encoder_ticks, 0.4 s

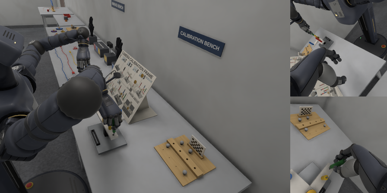R joints 145 33 -121 126 111 -102 150, 384 -208 161, 0 0 -100, 26 -97 0, 5, tips 15 37 125, 24 58 125, 7 56 126, -10 43 56, -22 42 51. L joints 110 75 -89 101 137 -101 -73, 385 328 171, 0 0 -100, 35 94 0, 46, tips 15 -16 125, 24 -77 125, 6 -77 125, -10 -41 66, -21 -39 60. Torso joints 541. Base. Camera 191 -737 683, 44 70 -55, 87 -49 8
3696,2422,669,3487,3311,887,3755,5,15,37,125,24,58,125,7,56,126,-10,43,56,-22,42,51,3303,2900,1041,3194,3609,895,1220,46,15,-16,125,24,-77,125,6,-77,125,-10,-41,66,-21,-39,60,541,0,0,2048

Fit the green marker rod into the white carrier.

3693,2413,669,3488,3313,886,3761,0,16,52,120,22,50,123,6,49,123,-10,42,56,-21,42,51,3303,2900,1040,3193,3609,895,1220,46,15,-16,125,24,-77,125,6,-77,125,-10,-41,66,-21,-39,59,541,0,0,2048
